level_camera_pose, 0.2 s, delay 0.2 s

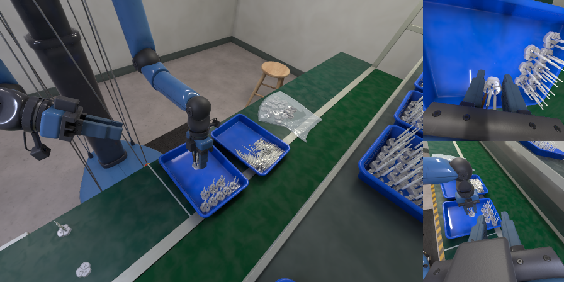R -185 340 314, 90 39 18, 35 -43 -84, 28. L 15 609 428, 7 97 -21, 58 -22 -78, 32. Camera 678, 7 75 66, 100 -10 0
R454585328590539518535457416028 L504652357507597479558478422032

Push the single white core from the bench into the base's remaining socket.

L504659357513598484558479421025
